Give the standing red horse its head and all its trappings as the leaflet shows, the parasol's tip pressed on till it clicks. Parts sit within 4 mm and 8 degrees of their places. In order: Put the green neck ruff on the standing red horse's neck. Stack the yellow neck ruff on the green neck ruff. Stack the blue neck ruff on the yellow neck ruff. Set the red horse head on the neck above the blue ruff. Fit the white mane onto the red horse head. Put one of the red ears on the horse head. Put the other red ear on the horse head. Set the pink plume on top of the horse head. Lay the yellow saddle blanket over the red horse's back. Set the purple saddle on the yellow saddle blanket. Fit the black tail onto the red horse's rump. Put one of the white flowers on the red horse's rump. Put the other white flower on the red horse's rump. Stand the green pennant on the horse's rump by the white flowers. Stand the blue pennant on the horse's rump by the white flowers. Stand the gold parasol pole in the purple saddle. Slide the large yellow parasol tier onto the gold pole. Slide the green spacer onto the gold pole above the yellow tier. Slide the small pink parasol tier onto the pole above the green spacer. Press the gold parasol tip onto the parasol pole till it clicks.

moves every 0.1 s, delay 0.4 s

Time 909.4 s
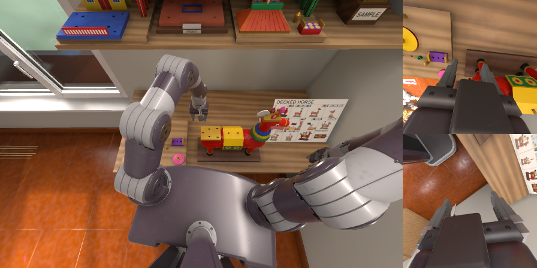C563 R609661289500600502548499588094e583543273 L497690371500600500600500492056e481576335

R500525496 L473518484500532501500
R498512498 L473518482500532501500
L473519480501532500500
R499500499 L473522477501532500500
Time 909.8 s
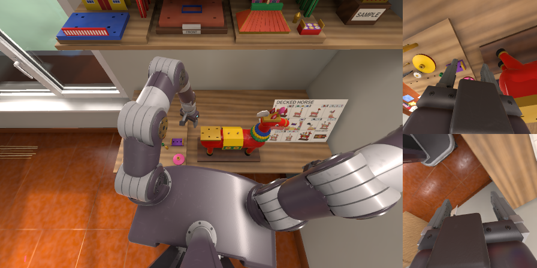C563 R614685284500600501552499585094e600559277 L482700368500600500582500442056e475580338

L473523475500532501500
L479519479500530501500
L486515485500525500500
L493515493500515500500
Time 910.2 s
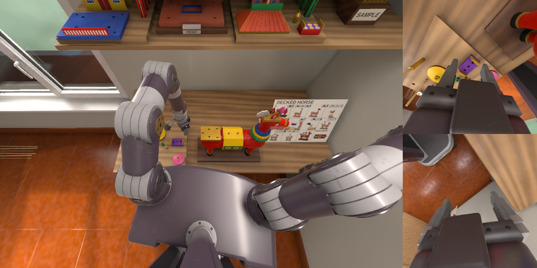C563 R615691283500600501552499585094e603565277 L471708361500600501546501411056e468584340

L497516498
L499511499
L499503500
hold
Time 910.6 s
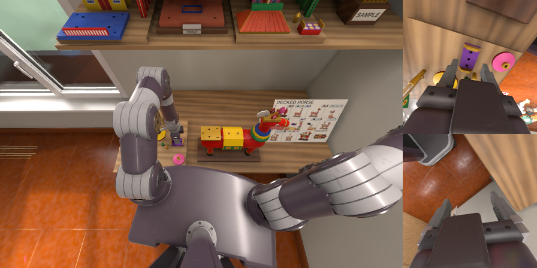C563 R615692283501600501552499585094e603565277 L463717352500600501505501400056e462590342

hold
hold
hold
hold
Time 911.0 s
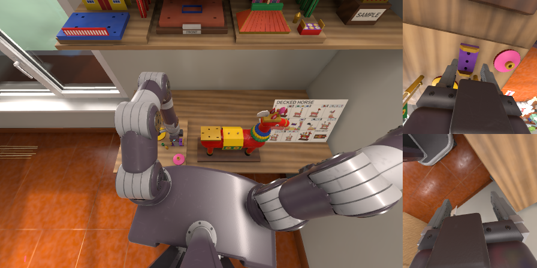C563 R615692283501600501552499585094e603565277 L462722352500600501500501400056e462595342

L497505502
L495511504
L496517503500501500500
L497521501
L499518500
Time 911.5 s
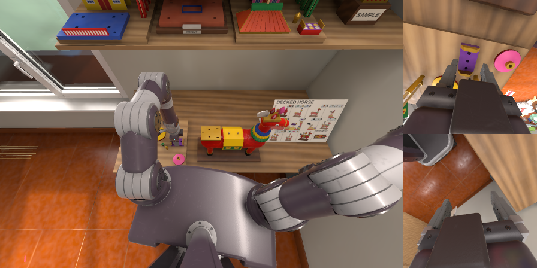C563 R615692283501600501552499585094e603565277 L462722352500600501500501400056e462595342

L499512500
L499505500
hold
L500499499
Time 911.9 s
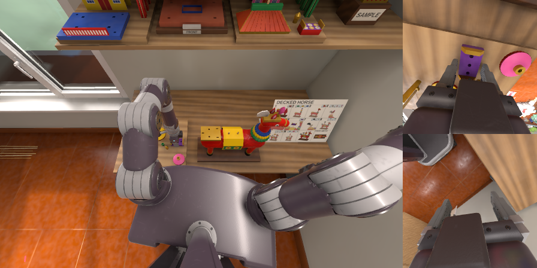C563 R615692283501600501552499585094e603565277 L461730353500600500499500400056e461602344

hold
hold
L499500499500500500488
hold
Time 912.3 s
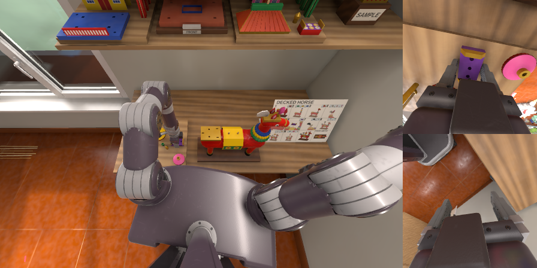C563 R615692283501600501552499585094e603565277 L461732353500600501499501400056e460606344

hold
hold
L499499500500500500497
L499497500500500500497
L500494500
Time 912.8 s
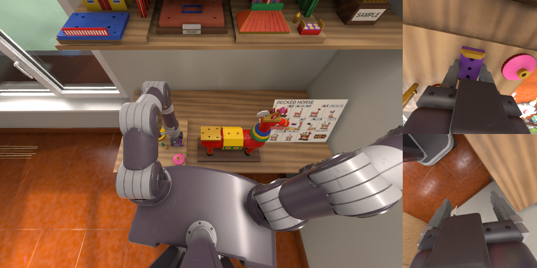C563 R615692283501600501552499585094e603565277 L461732353500600501499501400047e460606344

L500492499
L499492499
L499495499
hold
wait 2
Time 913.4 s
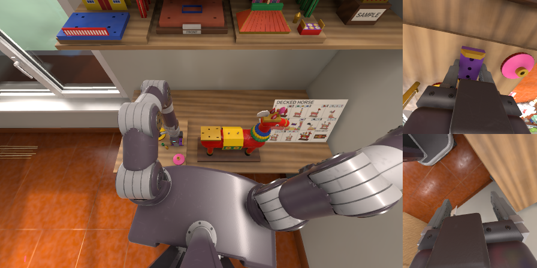C563 R615692283501600501552499585094e603565277 L461730353500600501499501400047e461604343

L500491499
L502480499
L507466498
L513455498
L517449497
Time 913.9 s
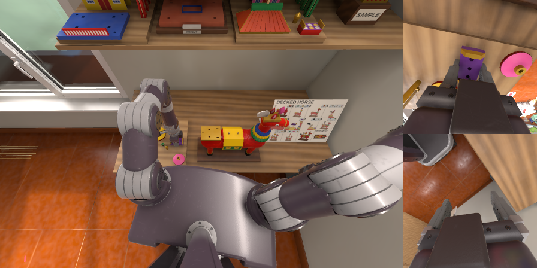C563 R615692283501600501552499585094e603565277 L461729353500600500499500400047e461603343

L519447496
L520447496
L521446496
L520446496
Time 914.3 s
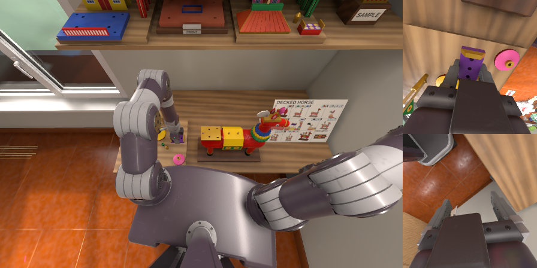C563 R615692283501600501552499585094e603565277 L464716353500600501499501400047e463589341

L520448496
L523453497
L526462496
L536474495499500499500
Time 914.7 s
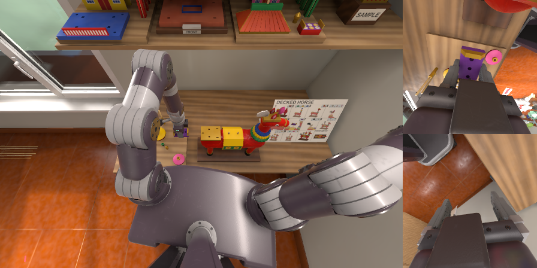C563 R615692283501600501552499585094e603565277 L472693352500600501499501400047e469568333

L546485494
L553493494
L556496493
L557497492
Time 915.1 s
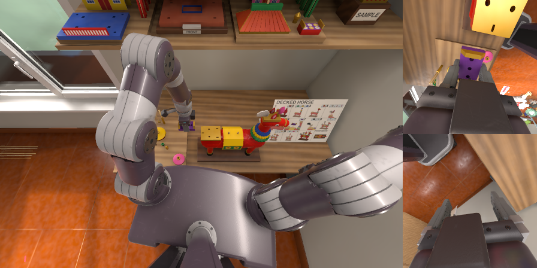C563 R615692283501600501552499585094e603565278 L481675351499600501499501400047e473554321

L556497492
L556497492
L556497492
L552501493
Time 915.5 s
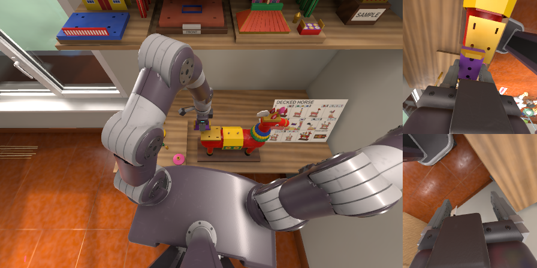C563 R615692283501600501552499585094e603565278 L503669349499600501499501400047e484553316

L545505494
L529511496
L514514497
L504510499
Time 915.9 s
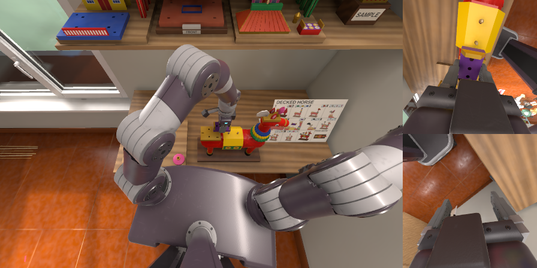C563 R615692283501600501552499585094e602565278 L527668346499600501499501400047e497557313

L500503499500501499500
L499500499
hold
hold
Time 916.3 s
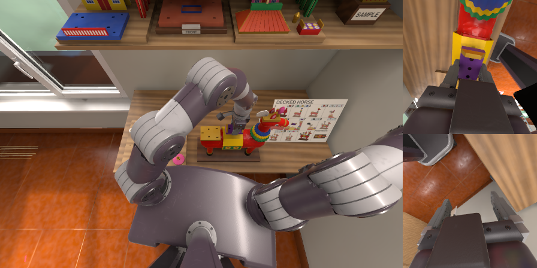C563 R614692283501600501552499585094e602565278 L540673344499600501499501400047e505564313

hold
hold
hold
hold
hold
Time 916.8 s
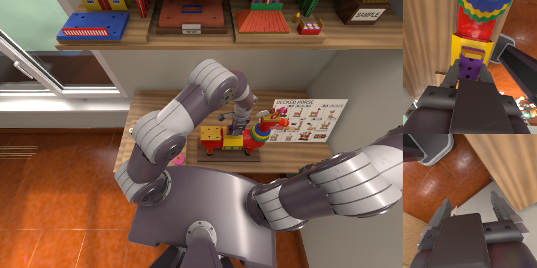C563 R614692283501600501552499585094e602565278 L541674344500600501498501400047e505564313

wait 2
L499500499
L498502498500499499500
L498504498
L498505499
L499505499
L499505499
L499505499
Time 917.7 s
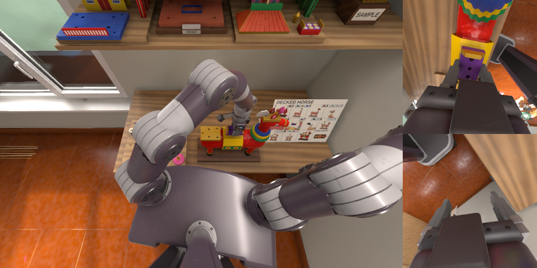C563 R614692283501600501552499585094e602565278 L541674344500600501499501400047e505565313

L499504499500500500500
L499504499
L499505499
L499505499
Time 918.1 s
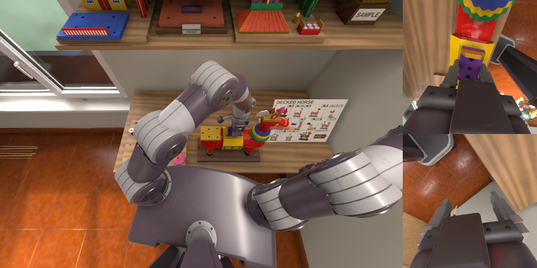C563 R614692283501600501552499585094e602565278 L541677344500600500499501400047e506566314

L499504500
L499503500
hold
hold
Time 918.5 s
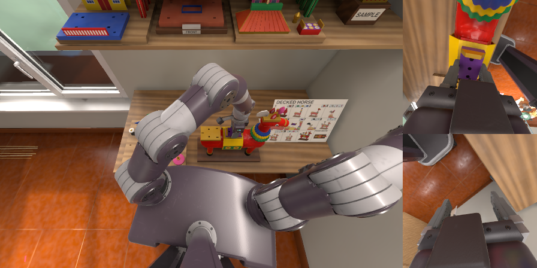C563 R614692283501600501552499585094e602565278 L541680344500600500499500400047e507568314

L499500499500500500510
L499500499500500500509
L499499499
hold
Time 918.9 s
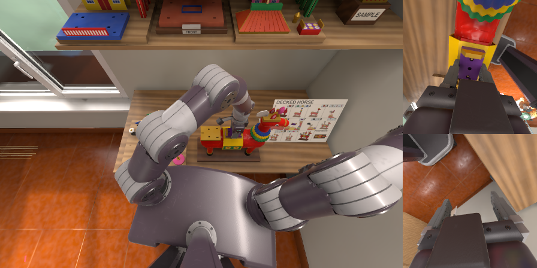C563 R614692283501600501552499585094e602565278 L541681344500600501499501400047e507569315

hold
hold
L498491499
L497482499
L493472500500497500500
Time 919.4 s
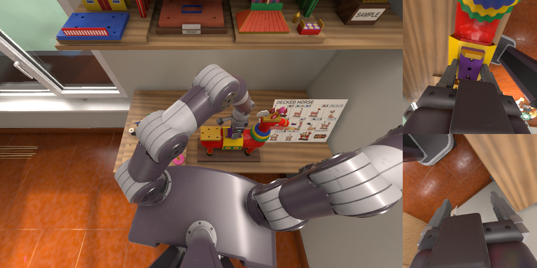C563 R614692283501600501552499585094e602565278 L541681344500600500499500400056e507569315

L485468501500493500460
L472474503500483500460
L460484506500474500467
L453494507499471500500
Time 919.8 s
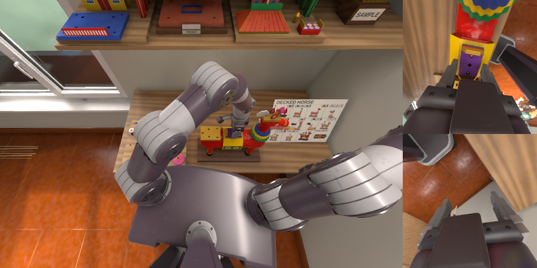C563 R614692283501600501552499585094e602565277 L540676344500600501500501400056e506566314

L449500507499469500500
L447504507500468501500
L448506508500469501500
L448508508500469500500
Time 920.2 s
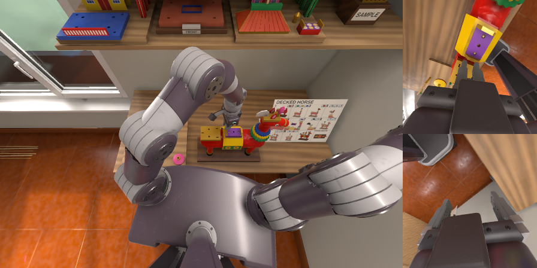C563 R614692283501600501552499585094e602565278 L528667346501600501527501404016e498557312

L447510507500469500500
L446510507500469501500
L447510507500469501500
L447510507500468501500
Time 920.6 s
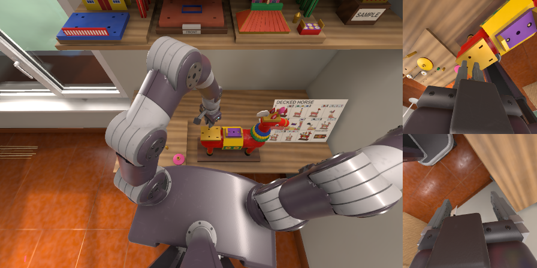C563 R615692283501600501552499585094e602565278 L507669349500600500567500426016e487554315

L447510507500468501500
L446511507500469501500
L447512508500469501500
L447512507500469501500
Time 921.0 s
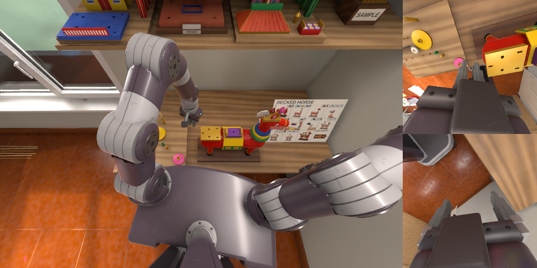C563 R615692283501600501552499585094e603565277 L485673353501600500593500463016e476554320

L447512507501468501500
L447513507501468501500
L447513507500469501500
L447513506500469501500
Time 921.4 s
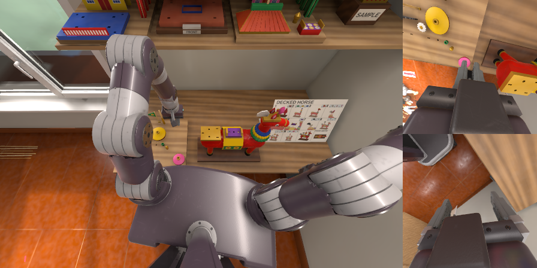C563 R615692283501600501552499585094e603565277 L464677356500600500600500508016e463557325

L447513507500468501500
L448512507501469501500
L448512507501469501500
L447513506500468501500
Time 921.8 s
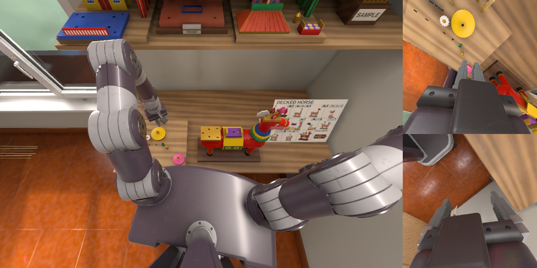C563 R615692283501600501552499585094e603565277 L442683360500600499586500552016e449562329

L448513506500468500500
L449513507501469501500
L451514506501470501500
L459521505500475501500
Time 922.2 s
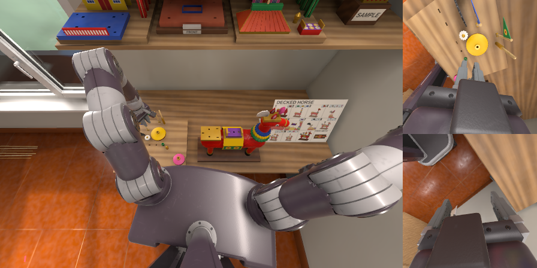C563 R615692283501600501552499585094e603565277 L424688363500600500559500581016e436569332

L471530503500483501500
L485540501501491501500
L494545500
L499537500
